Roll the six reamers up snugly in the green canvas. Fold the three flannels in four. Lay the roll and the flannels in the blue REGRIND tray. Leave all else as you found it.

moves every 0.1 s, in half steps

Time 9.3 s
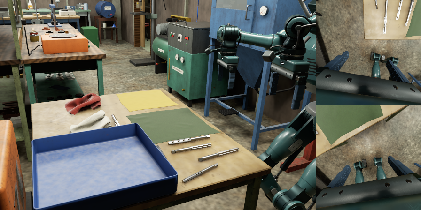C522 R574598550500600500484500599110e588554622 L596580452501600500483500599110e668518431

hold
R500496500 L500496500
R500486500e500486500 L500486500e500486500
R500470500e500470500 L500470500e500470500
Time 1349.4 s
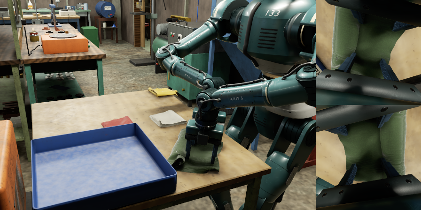C522 R543632473492599493403494524070e511568542 L537632450496599510597506476070e589549397

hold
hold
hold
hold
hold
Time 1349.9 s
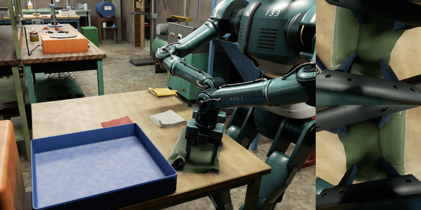C522 R543632473492599493403494524070e511568542 L537632450496599510597506476070e589549397

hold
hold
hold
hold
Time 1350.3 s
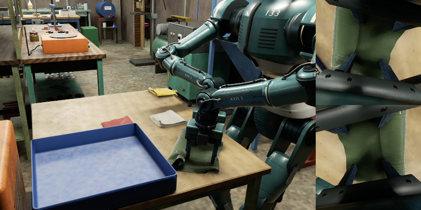C522 R543632473492599493403494524070e511568542 L537632450496599510597506476070e589549397

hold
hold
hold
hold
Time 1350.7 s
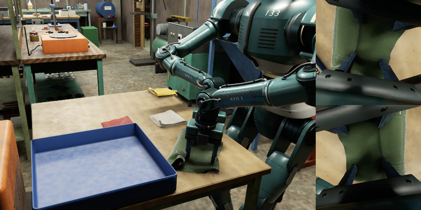C522 R543632473492599493403494524070e511568542 L537632450496599510597506476070e589549397

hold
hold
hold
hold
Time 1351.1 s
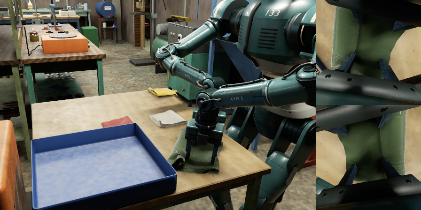C522 R543632473492599493403494524070e511568542 L537632450496599510597506476070e589549397

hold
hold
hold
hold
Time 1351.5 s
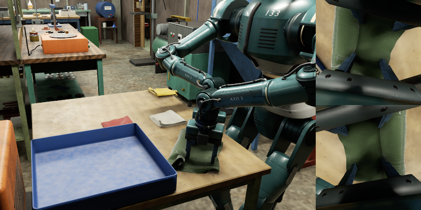C522 R543632473492599493403494524070e511568542 L537632450496599510597506476070e589549397

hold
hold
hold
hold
